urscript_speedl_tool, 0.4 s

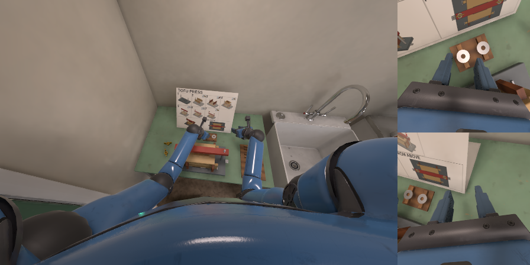R 260 761 505, -21 71 67, 95 0 30, 44. L 46 802 488, 33 85 41, 78 0 -63, 44. Base. Camera 870, 0 85 53, 100 0 0

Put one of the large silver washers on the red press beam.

speedl(in_tool([0.000, 0.000, 0.000, 0.00, 0.00, 0.00]), a=5) # right
rq_move(137) # right
speedl(in_tool([0.000, 0.001, 0.078, 0.01, 0.00, -0.02]), a=5) # left
rq_move(137) # left
set_base([0.000, 0.000, 0.000])
